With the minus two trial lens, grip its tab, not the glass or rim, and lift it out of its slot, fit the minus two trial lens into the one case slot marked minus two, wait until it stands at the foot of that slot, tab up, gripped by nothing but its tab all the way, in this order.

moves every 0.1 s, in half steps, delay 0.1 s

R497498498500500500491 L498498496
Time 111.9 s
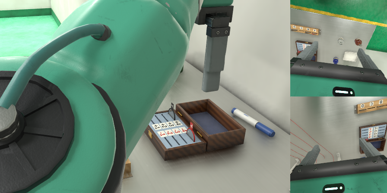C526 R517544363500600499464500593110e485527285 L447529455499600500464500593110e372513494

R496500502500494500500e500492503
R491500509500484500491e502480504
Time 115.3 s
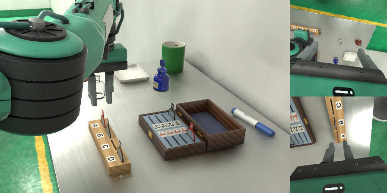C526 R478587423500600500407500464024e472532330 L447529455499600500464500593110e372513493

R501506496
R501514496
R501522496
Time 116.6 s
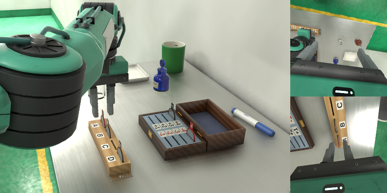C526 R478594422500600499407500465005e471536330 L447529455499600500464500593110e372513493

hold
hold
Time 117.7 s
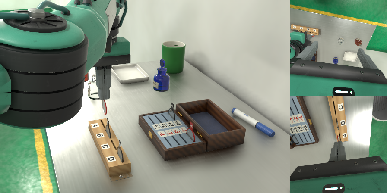C526 R481580421500600500407500464000e474527328 L447529455499600499464500593110e372513494

R587484462
R593494461
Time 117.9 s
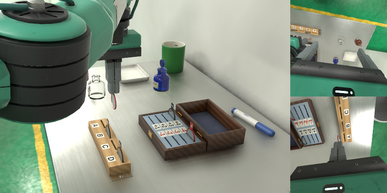C526 R490577418500600500407499464000e475526326 L447529455499600500464500593110e372513493

R593498461
R587498462e504488495
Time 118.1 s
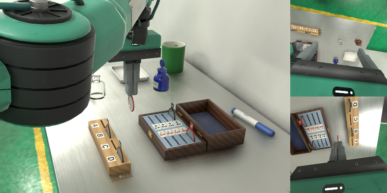C526 R500577414499600500407499464000e476526324 L447529455499600500464500593110e372513494

R577502465
R568508470
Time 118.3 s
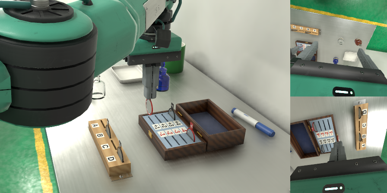C526 R509577410499600499407499465000e476524323 L447529455499600500464500593110e372513494

R551522478
R535532483
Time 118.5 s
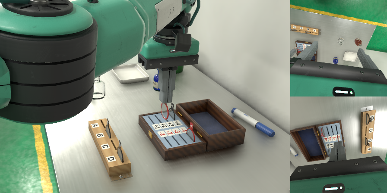C526 R516579408499600500406499465000e476525324 L447529455499600500464500593110e372513494

R518536488
R506532495
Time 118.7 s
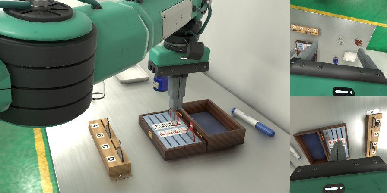C526 R520583407499600499407499464000e475527324 L447529455499600500464500593110e372513494

R500524497
R498516496
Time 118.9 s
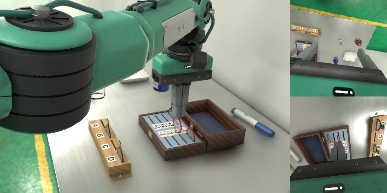C526 R520587406499600500407499465000e475529325 L447529455499600500464500593110e372513494

hold
hold
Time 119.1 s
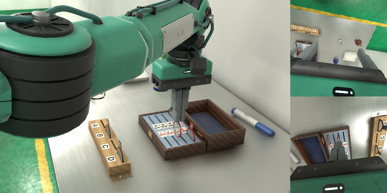C526 R520588406499600499407499465000e475529325 L447529455499600500464500593110e372513494

hold
R497502498
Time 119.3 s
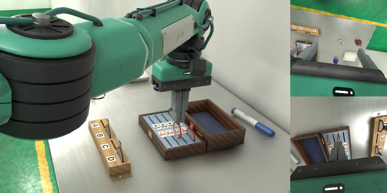C526 R520588406500600500407499465000e475529325 L447529455499600500464500593110e372513494

R497506498501502498500
R497510498
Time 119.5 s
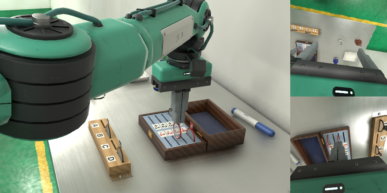C526 R520589406500600500406500465000e475530324 L447529455499600500464500593110e372513494

R498512496
R497514498
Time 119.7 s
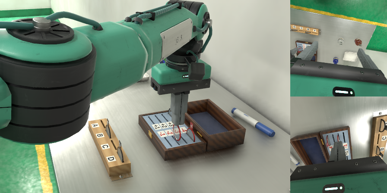C526 R520590406500600500406500465000e475531324 L447529455499600500464500593110e372513494

R497514498
R497514498
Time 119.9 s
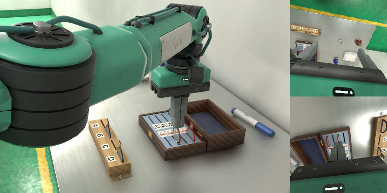C526 R520592407500600500406500465000e475532325 L447529455499600500464500593110e372513494

R500512497
R500506497
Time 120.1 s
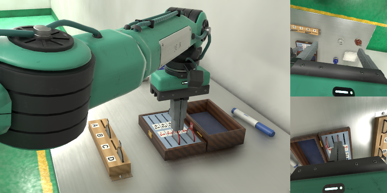C526 R520594407500600500406500465000e474532325 L447529455499600500464500593110e372513494

R498502496
hold
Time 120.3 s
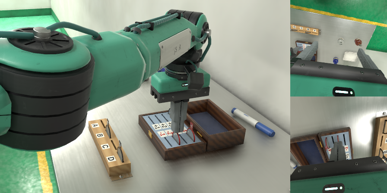C526 R520594407500600500406500465000e474533325 L447529455499600500464500593110e372513494

hold
R500500497500500500514
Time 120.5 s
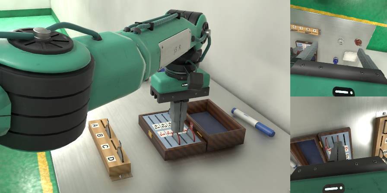C526 R520594406500600500406500465001e475533325 L447529455499600500464500593110e372513494

R500500497500500500509
hold
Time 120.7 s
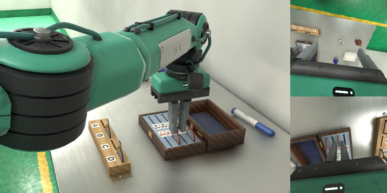C526 R520594406500600500406500465013e474533325 L447529455499600500464500593110e372513494

hold
R497494498
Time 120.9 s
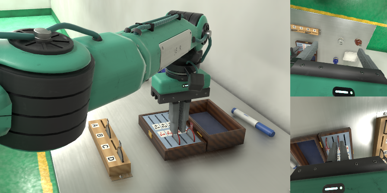C526 R520594407500600500406500465008e474533325 L447529455499600499464500593110e372513494

R497486498
R497476498
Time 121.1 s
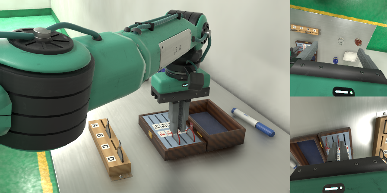C526 R520593407500600500406500465008e474532325 L447529455499600500464500593110e372513494

R498460496
R498444496500500500522e502468504
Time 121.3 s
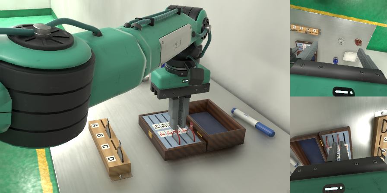C526 R520590407500600500406500465008e475531324 L447529455499600500464500593110e372513494

R498430496
R498424496500500500532
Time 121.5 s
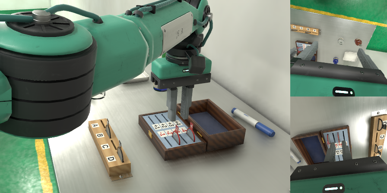C526 R520583407500600500406500465030e476526324 L447529455499600500464500593110e372513494

R498432496
R498448496
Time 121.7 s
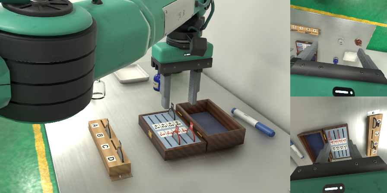C526 R520575407500600500406500465050e476523324 L447529455499600500464500593110e372513494

R500470497
hold
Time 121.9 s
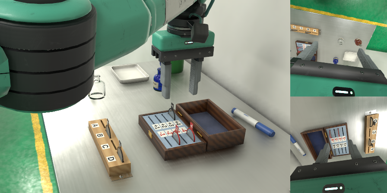C526 R520572407500600500406500465050e476521324 L447529455499600500464500593110e372513494

R498498496
hold
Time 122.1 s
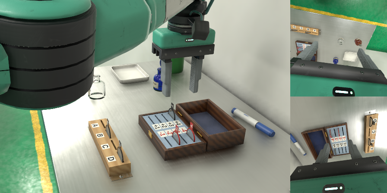C526 R520572407500600500406500465050e476521324 L447529455499600499464500593110e372513494

hold
hold
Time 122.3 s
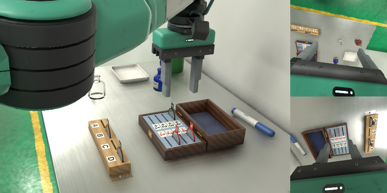C526 R520572407500600500406500465050e476521324 L447529455499600500464500593110e372513494

hold
hold
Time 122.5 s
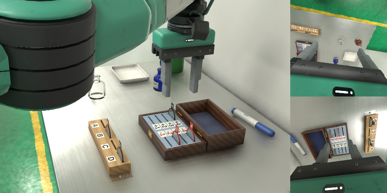C526 R520572406500600500406500465050e476521324 L447529455499600500464500593110e372513494

hold
hold
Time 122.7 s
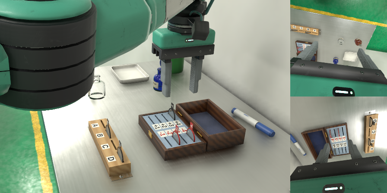C526 R520572406500600500406500465050e476521324 L447529455499600500464500593110e372513494

hold
hold
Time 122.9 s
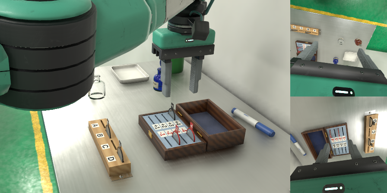C526 R520572406500600500406500465050e476521324 L447529455499600500464500593110e372513494

done
